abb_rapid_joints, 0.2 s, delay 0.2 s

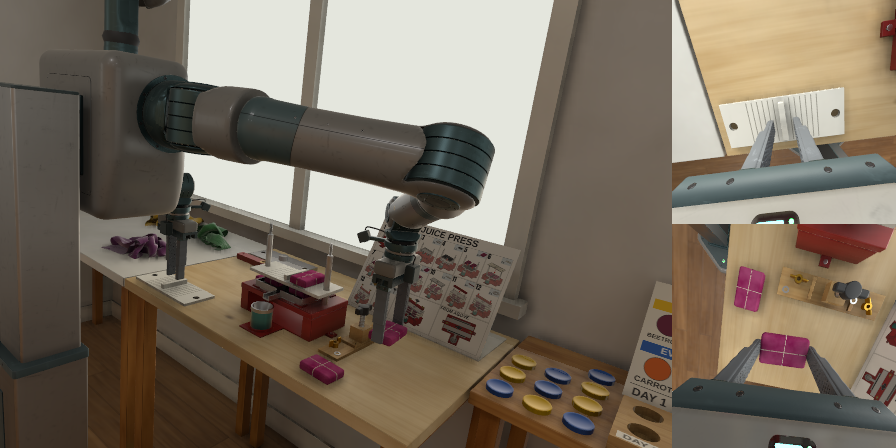R joints 87 81 -113 122 -105 69 -51, 414 -471 106, -1 0 -100, 100 8 -1, 84. L joints 67 47 -109 141 51 -81 100, 326 202 48, 0 0 -100, 0 -100 0, 34. Torso joints 857. Base. Camera -417 -927 542, 78 59 -22, 62 -77 11
T_ROB_R: MoveAbsJ [87.1,81.4,-112.6,121.8,-104.6,69.1,-51.4], vmax, fine, tool0;
T_ROB_R: g_MoveTo 83.9;
T_ROB_L: MoveAbsJ [66.9,46.9,-109.4,141.3,51.0,-81.4,100.4], vmax, fine, tool0;
T_ROB_L: g_MoveTo 34.5;
Set_torso [857.5];
Set_base [0.0,0.0,0.0];

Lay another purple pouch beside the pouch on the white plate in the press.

T_ROB_R: MoveAbsJ [91.0,66.6,-110.9,119.7,-100.1,72.6,-38.9], vmax, fine, tool0;
T_ROB_R: g_MoveTo 80.6;
T_ROB_L: MoveAbsJ [67.0,47.0,-109.4,141.6,51.1,-81.5,100.5], vmax, fine, tool0;
Set_torso [856.1];
Set_base [-0.1,0.0,0.0];
